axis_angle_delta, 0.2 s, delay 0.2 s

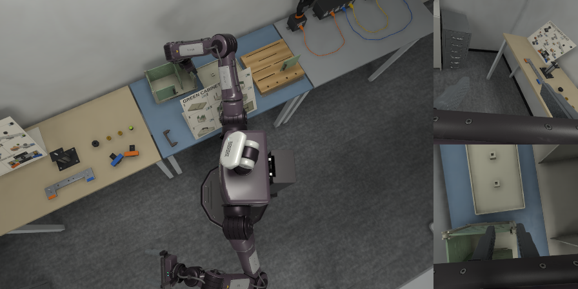R 266 -621 1005, -30 -13 -94, -39 92 0, 32. L 426 371 1179, 90 -13 -42, 2 -94 33, 110. Base. Camera 173 215 2406, -2 -27 -96, -100 1 2

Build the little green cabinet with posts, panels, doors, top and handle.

right position: -9.2 -4.2 0.0; rotation: -0.36 0.78 0.50 0.8
left position: 0.0 0.0 0.0; rotation: -0.08 0.85 0.51 0.1
base: 0.0 0.0 0.0
